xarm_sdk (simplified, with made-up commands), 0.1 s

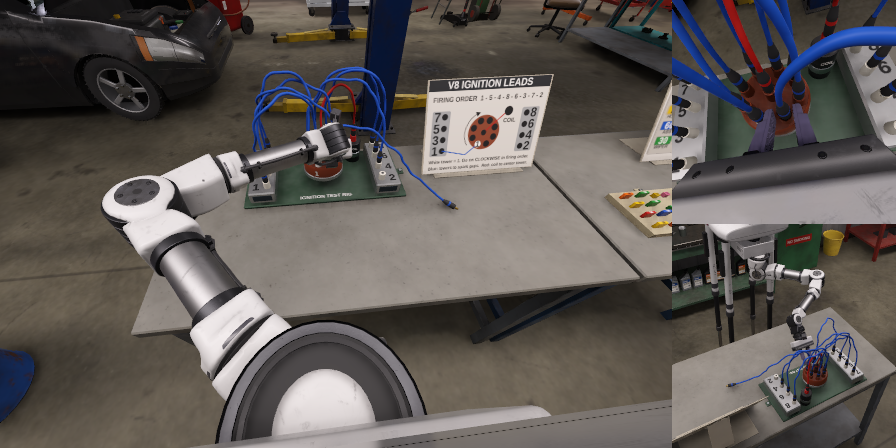R 884 -54 133, 72 -1 -70, 0 -100 2, 25. Base. Head -6 52. Camera 245 -8 606, 61 -6 -79, -11 -99 0
arm.set_servo_cartesian([883.9, -54.5, 132.7, 178.2, -45.9, 1.4])
arm.set_gripper_position(196)
base.move(0.0, 0.0, 0.0)
head.move(-6.0, 51.9)

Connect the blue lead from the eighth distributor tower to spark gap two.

arm.set_servo_cartesian([869.2, -58.5, 145.5, 177.0, -45.0, 3.3])
base.move(-0.2, 0.1, 0.0)
